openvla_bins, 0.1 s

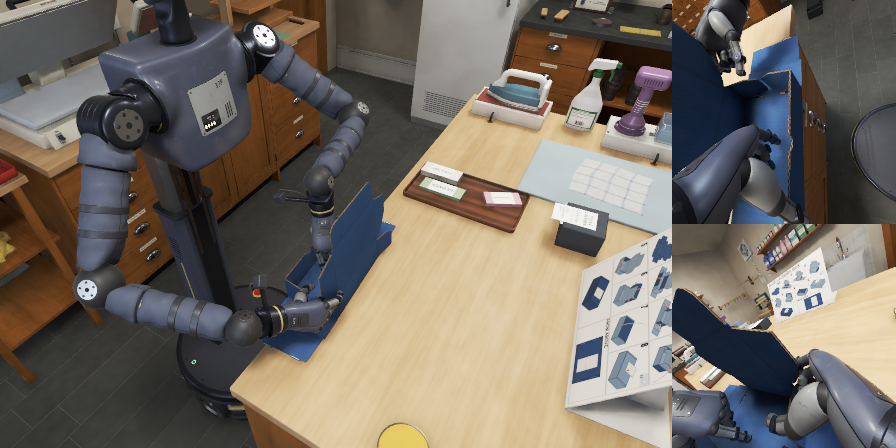R -27 158 1050, 31 -32 90, 95 20 -25, 35, tips 15 13 125, 15 82 125, 6 44 74, -10 40 67, -21 39 59. L -37 75 1225, 4 44 90, -12 -89 44, 72, tips 15 13 123, 15 -106 123, 6 -44 74, -10 -40 66, -22 -39 59. Base. Camera 1799, -1 -74 -68

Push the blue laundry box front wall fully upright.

130 130 125 131 125 132 90 128 128 128 128 128 128 128 128 128 128 128 128 128 128 128 128 128 128 128 128 128 185 128 128 128 128 129 128 128 128 128 128 128 128 128 128 128 128 128 128
